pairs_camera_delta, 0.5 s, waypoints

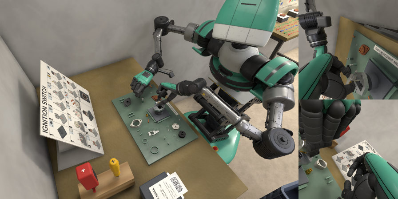R -61 -14 895, -45 84 31, -31 18 -94, 2, tips 17 34 107, 19 59 108, 6 44 74, -10 40 66, -21 39 60. L 53 9 867, -58 69 44, 34 70 -63, 3, tips 15 -34 124, 15 -61 125, 7 -44 65, -9 -41 57, -21 -40 52. Base. Camera 745, 0 -67 -74

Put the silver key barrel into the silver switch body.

R: position x=+0 y=+0 z=+0 grip=+1 thumb thumb_x=+0 thumb_y=+0 thumb_z=+0 index index_x=+0 index_y=+0 index_z=+0 middle middle_x=+0 middle_y=+0 middle_z=+1 ring ring_x=+0 ring_y=+0 ring_z=+0 little little_x=+0 little_y=+0 little_z=-1 | L: position x=-1 y=-5 z=-9 grip=-3 thumb thumb_x=+2 thumb_y=-20 thumb_z=-7 index index_x=+3 index_y=+20 index_z=-7 middle middle_x=+0 middle_y=-1 middle_z=-3 ring ring_x=-1 ring_y=-1 ring_z=-1 little little_x=+0 little_y=-1 little_z=-2
